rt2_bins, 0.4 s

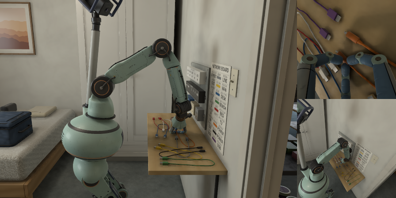R 436 20 805, 11 54 -83, -16 -82 -55, 9, tips 0 -17 132, 10 4 132, -9 3 132. Base. Camera -144 -1226 1344, 29 93 -23, 96 -30 1

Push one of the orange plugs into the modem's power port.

0 128 128 148 128 128 128 255 128 131 127 124 126 125 129 127 125 128 128 128
